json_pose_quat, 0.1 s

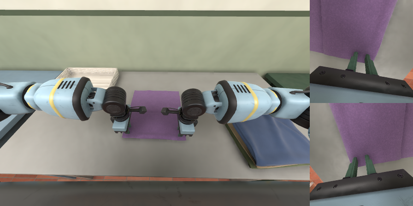R 411 -120 20, -1 0 -100, 100 -4 -1, 23. L 425 130 19, 1 0 -100, -100 3 -1, 22. Base. Head 0 50. Camera 200 0 481, 64 0 -77, 0 -100 0
{"right": {"position": [0.411, -0.120, 0.020], "rotation": [0.003, -0.719, -0.695, 0.001], "gripper": 0.023}, "left": {"position": [0.425, 0.130, 0.019], "rotation": [0.005, -0.695, 0.719, -0.003], "gripper": 0.022}, "base": [0.000, 0.000, 0.000], "head": [-0.001, 0.873]}

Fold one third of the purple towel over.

{"right": {"position": [0.403, -0.120, 0.019], "rotation": [0.005, -0.719, -0.695, 0.004]}, "left": {"position": [0.417, 0.130, 0.017], "rotation": [0.004, -0.695, 0.719, -0.002]}}
